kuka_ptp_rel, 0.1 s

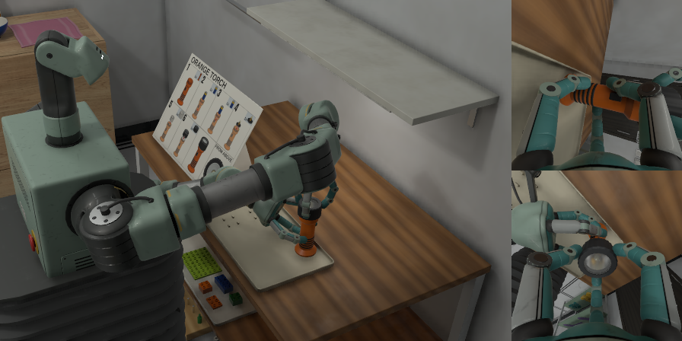R joints 102 10 -111 72 -99 92 -76, 572 -40 148, -1 0 -100, 27 -96 -1, 52, tips 0 -32 146, 30 17 147, -30 17 147. L joints 26 16 -33 96 -135 49 -12, 579 -32 57, 53 -79 -31, 56 6 83, 36, tips 0 25 145, 19 -8 144, -29 -16 146. Torso joints 308. Base. Camera -176 -1074 1079, 42 72 -55, 88 -48 3

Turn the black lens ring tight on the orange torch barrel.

R: PTP_REL {A1 -0.40, A2 0.13, A3 0.78, A4 0.05, A5 -0.96, A6 0.56, A7 11.16}
R: GRIP(36.6)
L: GRIP(21.1)
